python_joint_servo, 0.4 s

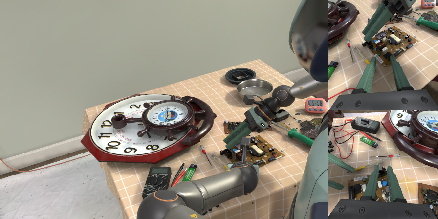R joints 87 110 -117 122 -68 20 -45, 366 -374 572, 65 40 -64, 50 -86 -2, 20. L joints 85 -17 -118 90 20 -32 -97, 301 -299 556, 21 -79 -58, -97 -26 1, 37. Torso joints 24. Camera 115 408 1247, 44 -72 -53, -89 -44 -14
right.servo_j([1.514, 1.916, -2.037, 2.131, -1.182, 0.342, -0.787])
right.gripper.move(0.020)
left.servo_j([1.477, -0.305, -2.057, 1.577, 0.345, -0.550, -1.689])
left.gripper.move(0.037)
torso.move(0.024)

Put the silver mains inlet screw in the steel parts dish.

right.servo_j([1.504, 1.899, -2.034, 2.126, -1.194, 0.328, -0.768])
right.gripper.move(0.014)
left.servo_j([1.470, -0.309, -2.059, 1.569, 0.345, -0.550, -1.694])
left.gripper.move(0.000)
